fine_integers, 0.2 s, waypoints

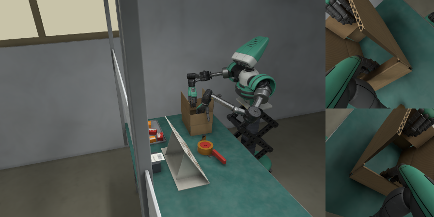R 508 -73 154, 1 -30 -95, 8 95 -30, 96, tips 15 -12 123, 21 104 125, 4 108 125, -13 107 121, -28 104 102. L 510 233 149, 0 30 -95, -10 95 30, 96, tips 15 12 123, 21 -107 124, 4 -109 125, -12 -107 121, -28 -104 102. Base. Camera 1067 1690 1021, -14 -88 -45, -98 18 -5
50776,-7301,15444,1152,30846,-4763,9600,1512,-1211,12304,2095,10405,12469,406,10761,12521,-1266,10691,12126,-2811,10442,10219,50980,23344,14896,-1548,30849,4795,9600,1531,1237,12297,2132,-10669,12386,394,-10879,12482,-1246,-10716,12134,-2797,-10435,10222,0,0,0

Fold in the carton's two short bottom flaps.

50817,-8058,15260,1145,30618,-5706,9600,1492,-1200,12307,2115,10543,12395,404,10618,12615,-1272,10750,12145,-2815,10434,10224,51038,23982,14864,-1540,30638,5719,9600,1536,1248,12292,2119,-10532,12457,385,-10543,12558,-1237,-10750,12140,-2828,-10502,10198,-7,-2,0
